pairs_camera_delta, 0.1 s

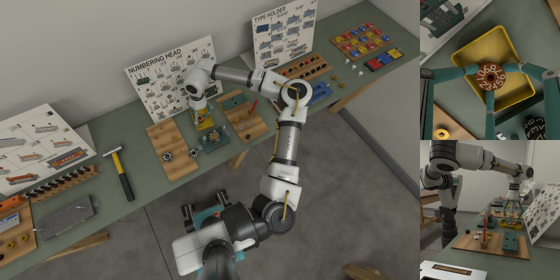R -55 -117 958, 0 35 93, 78 59 -23, 45, tips 0 -27 199, 26 15 200, -26 16 199. Camera 869, 0 -36 -93

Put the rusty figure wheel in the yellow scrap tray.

position x=+0 y=+0 z=+0 grip=+4 thumb thumb_x=+0 thumb_y=-3 thumb_z=+0 index index_x=+2 index_y=+2 index_z=+0 middle middle_x=-2 middle_y=+2 middle_z=+0
